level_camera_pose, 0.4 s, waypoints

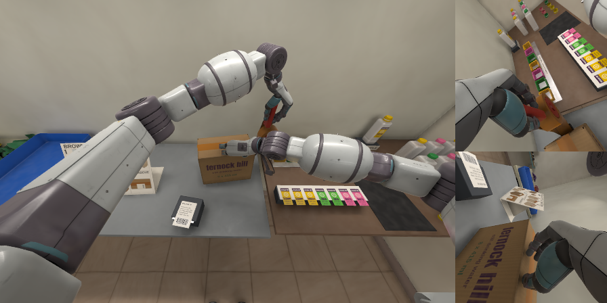R 26 522 517, -12 72 68, -99 -15 -2, 39, tips 20 29 153, 34 89 155, 9 88 154. L 199 391 600, -26 96 9, -96 -25 -16, 16, tips 22 -37 154, 34 -74 154, 9 -74 154. Base. Head 0 46. Camera 1534, 0 72 70, 100 0 0
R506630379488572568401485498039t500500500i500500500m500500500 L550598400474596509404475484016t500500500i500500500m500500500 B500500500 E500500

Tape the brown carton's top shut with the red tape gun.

R506634379489574567401486499042t509498500i502500500 L545598400470595508406471484001t501472491i495521492m499514494 E501500
